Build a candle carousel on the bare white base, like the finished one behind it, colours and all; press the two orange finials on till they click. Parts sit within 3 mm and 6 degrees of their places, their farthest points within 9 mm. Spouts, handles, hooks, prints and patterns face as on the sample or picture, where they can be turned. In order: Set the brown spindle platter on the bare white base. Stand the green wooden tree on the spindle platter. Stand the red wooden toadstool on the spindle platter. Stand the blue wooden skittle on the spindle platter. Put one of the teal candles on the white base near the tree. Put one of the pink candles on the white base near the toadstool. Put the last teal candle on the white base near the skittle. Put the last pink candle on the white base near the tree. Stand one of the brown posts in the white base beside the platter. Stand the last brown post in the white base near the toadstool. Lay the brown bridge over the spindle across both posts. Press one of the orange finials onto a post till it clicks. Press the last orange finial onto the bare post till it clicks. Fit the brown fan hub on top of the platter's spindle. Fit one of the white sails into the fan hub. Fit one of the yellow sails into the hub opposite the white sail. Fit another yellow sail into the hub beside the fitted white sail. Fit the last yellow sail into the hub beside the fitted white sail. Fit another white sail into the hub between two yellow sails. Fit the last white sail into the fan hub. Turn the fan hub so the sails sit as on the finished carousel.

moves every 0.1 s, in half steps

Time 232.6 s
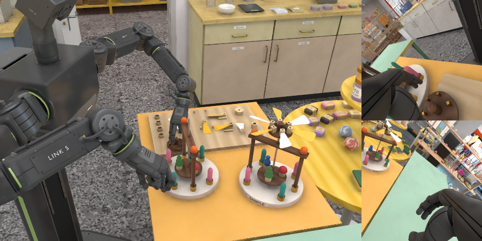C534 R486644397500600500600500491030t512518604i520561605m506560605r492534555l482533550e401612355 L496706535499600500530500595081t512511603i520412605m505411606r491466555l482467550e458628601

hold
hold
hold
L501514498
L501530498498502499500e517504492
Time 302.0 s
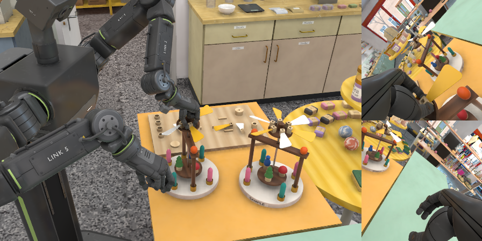C534 R486644396500600500600500491030t512518604i520561605m506560605r492534555l482533550e401612355 L509662485504599509402506479002t516471604i513451605m506463553r491464547l482465543e482572535

hold
hold
L499500504500508500500
L499502504500518500500e499498512
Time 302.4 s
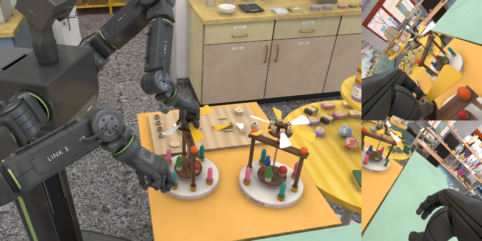C534 R486644396500600500600500491030t512518604i520561605m506560605r492534555l482533550e401612355 L509662485504599510402506480002t516471604i513451605m506463553r491464547l482465543e482572535

L499500504500524500500t499482493i503519492
L499500504498524499500
hold
L497500503500510500500
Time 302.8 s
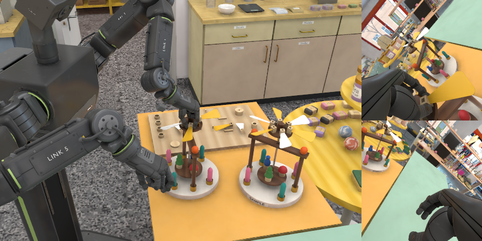C534 R486644396500600500600500491030t512518604i520561605m506560605r492534555l482533550e401612355 L509662485505599508401506491001t513471604i520451606m505463553r491464547l482465543e481572539

L498502501500504500500t503483494i497520491
Lt505483493i497520490
L499502502
Lt507482493i500520491
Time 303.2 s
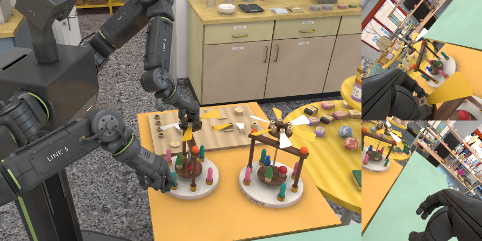C534 R486644396500600500600500491030t512518604i520561605m506560605r492534555l482533550e401612355 L509662485505599509400506493002t512472604i516452605m505463553r491464547l482465543e481572539

Li500518492
L499500504
Lt503481493i502517493
Lt500491497i494509496
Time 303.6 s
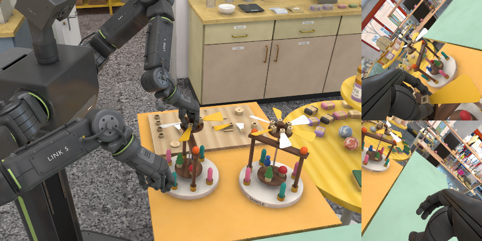C534 R486644396500600500600500491030t512518604i520561605m506560605r492534555l482533550e401612355 L509662485505599509400506493002t514471604i521452606m505463553r491464547l482465543e481572539

Lt500501500i492500500
L499498504t502502500i496499500
Lt502502500i499499500
L499496504t501502500i499498500
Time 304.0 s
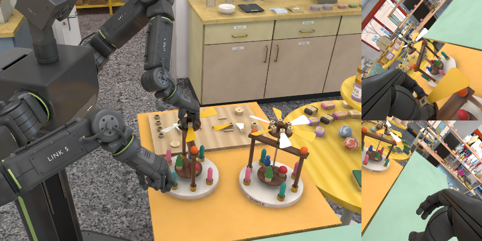C534 R486644396500600500600500491030t512518604i520561605m506560605r492534555l482533550e401612355 L509662485505599509400506493006t515475604i515449606m505463553r491464547l482465543e481572539

Lt501503500i499497499
L498498501
hold
Li500498500m500500501r500500501l500500501
Lt498499500i499498500m500501505r500502503l500501503
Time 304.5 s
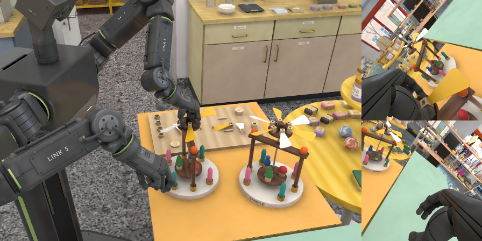C534 R486644396500600500600500491030t512518604i520561605m506560605r492534555l482533550e401612355 L509661485505599509400506493010t516477604i514447605m505463553r491464547l482465543e481572539

L499498502499502502500t497496500i498501500m500501509r501502508l501502507
L498496501496508507500t497495500i499503500
L496494501493514511500t498495500e505514543
L496496501493512511500t499495500i500504500r500500502e511522544
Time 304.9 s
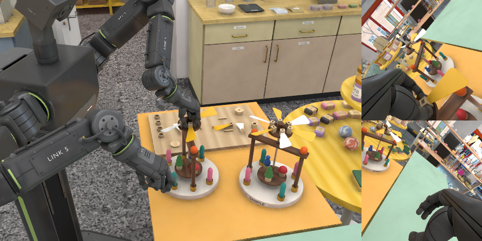C534 R486644396500600500600500491030t512518604i520561605m506560605r492534555l482533550e401612355 L509661485503600507400503496005t513473605i513448605m506464562r492466555l482467549e481572542

Lt500495500i500504500
L497500503t500498499i500502499
L498502501t501494498i501506498m500500499r500500499l500500499
L498502501t501490496i502510496m500500497r500500497l500500498
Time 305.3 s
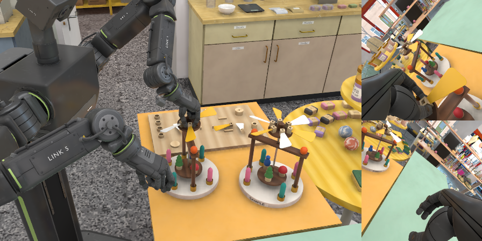C534 R486644397500600500600500491030t512518604i520561605m506560605r492534555l482533550e401612355 L508661485500600505400500499003t513472605i513449605m506464562r492466555l482467550e482574545

Lt501488496i502511496
Lm500500497l501500498
Lm500500497r500500498l501500498
Lr500500498
Lm500500497r500500498l500500498
L499500502500498500500
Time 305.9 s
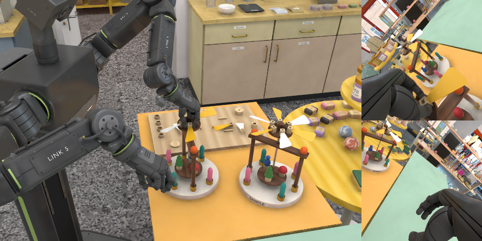C534 R486644396500600500600500491030t512518604i520561605m506560605r492534555l482533550e401612355 L508661485500600505400500499002t513471604i513450605m506463557r492466551l483467546e482574545

L499500502500492500500m500500497r500500498l500500498
L497500503498488499500
L497500503498486499500
Lm500499498r499499498l500499499
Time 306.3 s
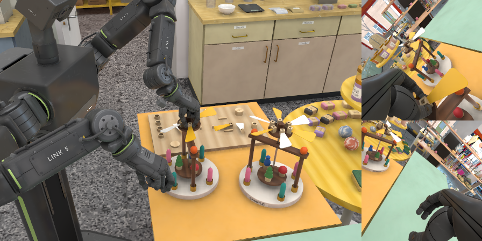C534 R486644396500600500600500491030t512518604i520561605m506560605r492534555l482533550e401612355 L508661485500600505400500494002t512471604i513450605m506463554r492466549l482467544e483574544

L499498502500494500500
hold
hold
hold
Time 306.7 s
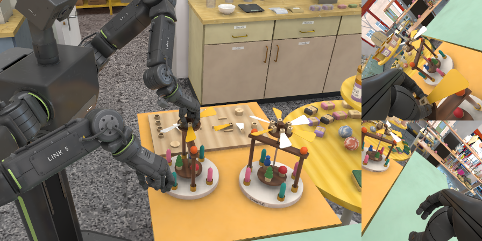C534 R486644396500600500600500491030t512518604i520561605m506560605r492534555l482533550e401612355 L509661485500600505400500491003t512471604i513450605m506462553r491465548l482466544e483574544

L498500501500492500500
L498500501500484500500r500499499l500499499
hold
hold
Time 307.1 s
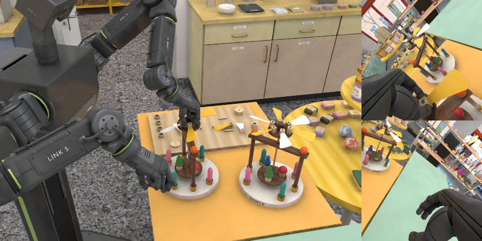C534 R486644396500600500600500491030t512518604i520561605m506560605r492534555l482533550e401612355 L508661485499600505401500485002t512471604i513450605m506462553r491465547l482465543e483574542

L499500504500496500500
hold
hold
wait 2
L498498501500494500500t503489497i501510497r500499500
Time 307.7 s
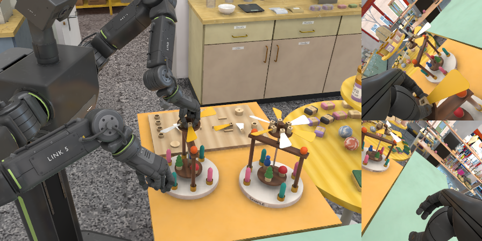C534 R486644396500600500600500491030t512518604i520561605m506560605r492534555l482533550e401612355 L508661485499600505401500484002t512471604i513450605m506462553r491465547l482465543e483574542

L498498501500490500500
hold
hold
L499500504
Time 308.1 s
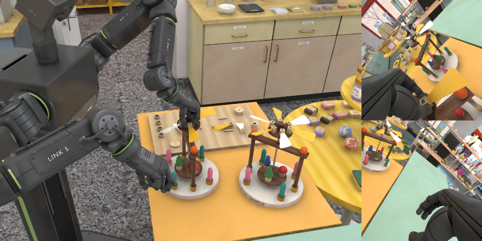C534 R486644396500600500600500491030t512518604i520561605m506560605r492534555l482533550e401612355 L508661485499600505402500480002t513471604i513449605m506462553r492464547l482465543e483574541

hold
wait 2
L498500501500506500500
L498500501500510500500
L497500503500510500500
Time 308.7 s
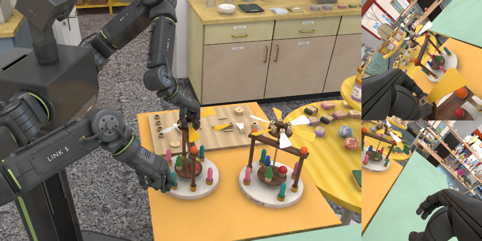C534 R486644396500600500600500491030t512518604i520561605m506560605r492534555l482533550e401612355 L508661485499600505402500482002t513471604i513449605m506462553r492464547l482465543e483574541

hold
hold
L499500502
hold
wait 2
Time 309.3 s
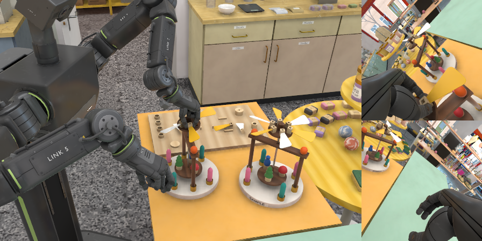C534 R486644396500600500600500491030t512518604i520561605m506560605r492534555l482533550e401612355 L508661485499600505401500484003t513471604i513449605m506462553r492464547l482465543e483575542

Lt500494498i501506498
L499498504t500499500i500501500
L499496504t500501500i500499500
Lt500502500i500498500
L498496501t500502500i500498500
Lt500502500i500498500
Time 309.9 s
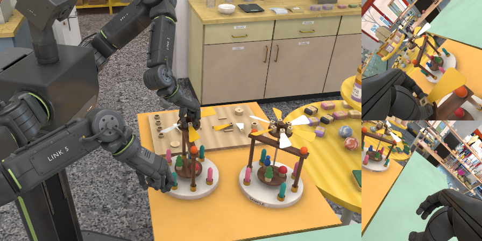C534 R486644396500600500600500491030t512518604i520561605m506560605r492534555l482533550e401612355 L508661485499600505401500484006t513473605i513447605m506462553r492464547l482465543e483574542

Lt500502500
Lt500503500m500501504r500500501l500501501
Lm500502506r500502505l500502504
Lm500502506r500501504l500501503
L499490504t500503500i500497500m500500503r500502506l501501505
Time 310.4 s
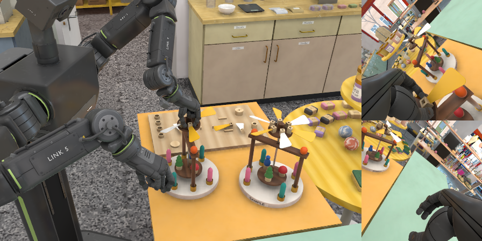C534 R486644396500600500600500491030t512518604i520561605m506560605r492534555l482533550e401612355 L508661485499600505401500484009t513476605i513445605m506464558r492465550l482466546e483574542

L499472504m500500502
L503456518499508502500m500500502r500501504l501501503
L510452540501522504500
L519456567504540509500m499500502l500500501
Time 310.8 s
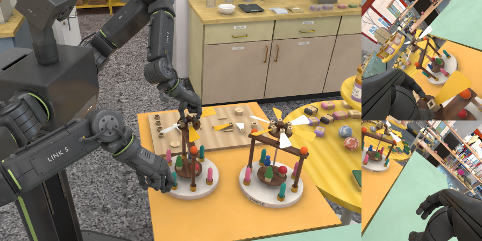C534 R486644396500600500600500491030t512518604i520561605m506560605r492534555l482533550e401612355 L509655487498600505401499488013t513479605i513442605m506465560r492466555l482467549e481573548

L529464593506556516500l500500501e472548656
L536478609508566517500e472584671
L546496620512570516500m500499501e474616665
L551518624515570512500e470624639
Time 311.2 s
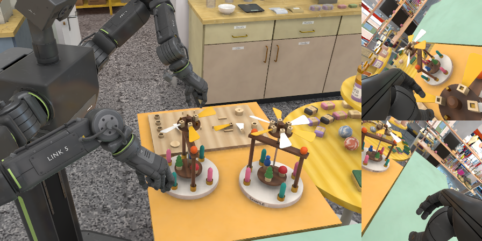C534 R486644397500600500600500491030t512518604i520561605m506560605r492534555l482533550e401612355 L515651502492599510403490521013t513479605i513442605m505464561r492466555l482467550e476583574

L553536624518566511500e469624612
L556548621518564509500e470614585
L555554619520566510500e472596565
L555558619520566510500
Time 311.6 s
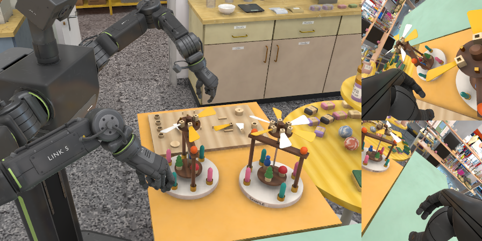C534 R486644397500600500600500491030t512518604i520561605m506560605r492534555l482533550e401612355 L524657522492597523417481553013t513479605i513442605m505464562r492466555l482467550e471602590

L555560617520568510500
L555560617520568510500
L556562615521570508500
L557566611519570507500
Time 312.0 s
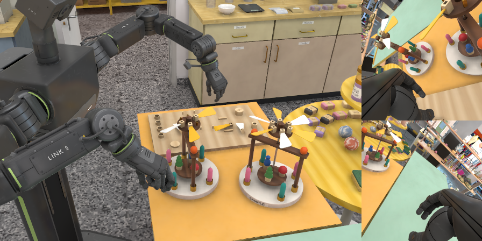C534 R486644397500600500600500491030t512518604i520561605m506560605r492534555l482533550e401612355 L533667541497594535444469577013t513479605i513442605m505464562r492466555l482467550e468610594

L557574603519568507500
L557584594515554506500
L558594582512534503500
L559602572506518502500
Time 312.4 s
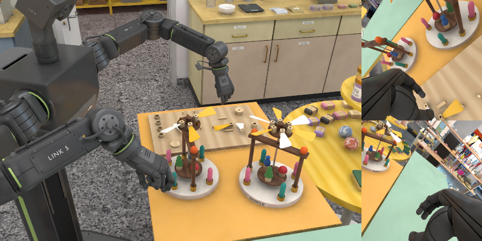C534 R486644397500600500600500491030t512518604i520561605m506560605r492534555l482533550e401612355 L543680557505591542471461587013t513479605i513442605m505464562r492466555l482467550e472614592

L558610561
L556616553
L554618546
L546608537
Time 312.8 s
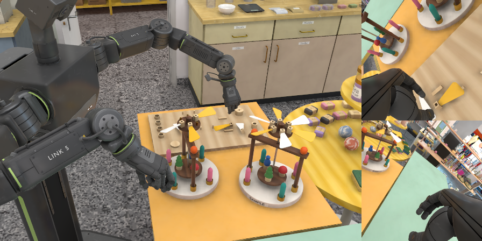C534 R486644397500600500600500491030t512518604i520561605m506560605r492534555l482533550e401612355 L553699567505590543474460588013t513479605i513442605m505464562r492466555l482467550e480622585

L532592525
L519564514
L507536504
hold
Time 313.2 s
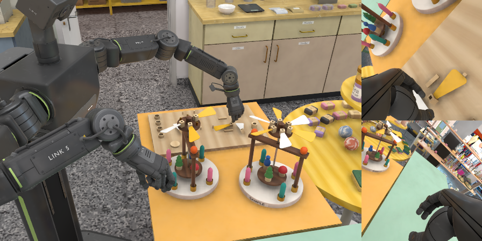C534 R486644397500600500600500491030t512518604i520561605m506560605r492534555l482533550e401612355 L557711570506590543474460588013t513479605i513442605m505464562r492466555l482467550e485630579

hold
L499500498501500498500
hold
hold
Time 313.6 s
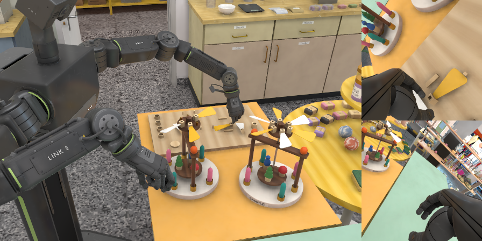C534 R486644397500600500600500491030t512518604i520561605m506560605r492534555l482533550e401612355 L558712570506590543474460588013t513479605i513442605m505464562r492466555l482467550e485630578

L496510499497502497500
L496522499495502495500
L494532498e504516493
L496534499
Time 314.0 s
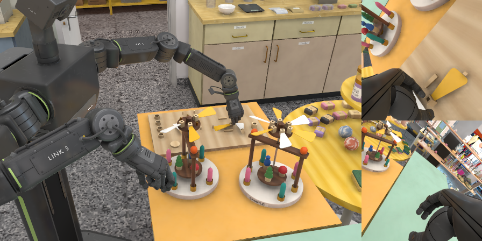C534 R486644397500600500600500491030t512518604i520561605m506560605r492534555l482533550e401612355 L557715570508591542474462589013t513479605i513442605m505464562r492466555l482467550e485632579

L497524497
hold
hold
hold
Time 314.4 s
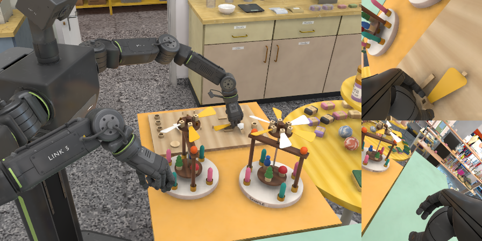C534 R486644397500600500600500491030t512518604i520561605m506560605r492534555l482533550e401612355 L557718569509591541474462589013t513479605i513442605m505464562r492466555l482467550e485633577

hold
L498498501
Lt500497500i500503500
L498500499t500495500i500505500
L498500499t500495500
L498500499t500495500i500505500
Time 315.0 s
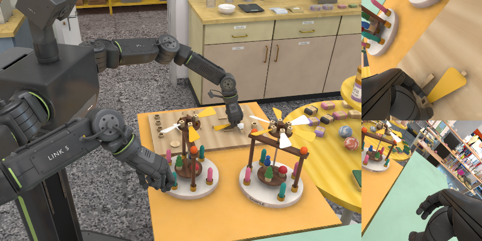C534 R486644397500600500600500491030t512518604i520561605m506560605r492534555l482533550e401612355 L557718570509591541474462589008t513475605i513446605m505464562r492466555l482467550e485633577

L498500499t500495500i500505500
L498502499t499495500i500505500
Lt500499500i500502500
Lt501494498i501506498r500500499l500500499
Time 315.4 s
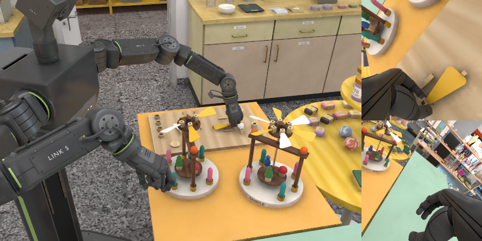C534 R486644397500600500600500491030t512518604i520561605m506560605r492534555l482533550e401612355 L557719570509591541474462589004t512473605i513449606m505464562r492466555l482467550e485634577

Lt502488495i502511495m500500497r500500498l500500498
Lt502484494i502514494r500500497l501500498
Li502513495l501500498
Lm500500497r500500498l501500498
